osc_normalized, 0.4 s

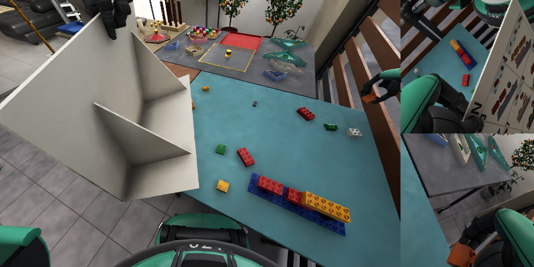R 609 -633 876, 2 -17 -99, 99 14 -1, 26, tips 15 24 124, 23 65 125, 6 64 125, -10 40 60, -21 40 54. L 423 163 1150, 8 15 -98, 47 87 17, 0, tips 25 -41 124, 23 -54 127, 5 -43 120, -10 -43 56, -22 -42 51. Base. Head 3 44. Camera 162 4 1225, 57 4 -82, 5 -100 -1

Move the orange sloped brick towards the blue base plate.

[0.013, 0.223, 0.142, -0.006, -0.012, -0.346, 0.76, 0.000, 0.000, 0.000, 0.000, 0.000, 0.000, 0.000, 0.000, 0.000, 0.001, 0.007, -0.019, -0.004, 0.010, -0.015, 0.000, 0.000, 0.000, 0.000, 0.000, 0.000, 1.00, 0.000, 0.000, 0.000, 0.000, 0.000, 0.000, 0.000, 0.000, 0.000, 0.000, 0.000, 0.000, 0.000, 0.000, 0.000, 0.000, 0.000, 0.000, 0.000, 0.000]
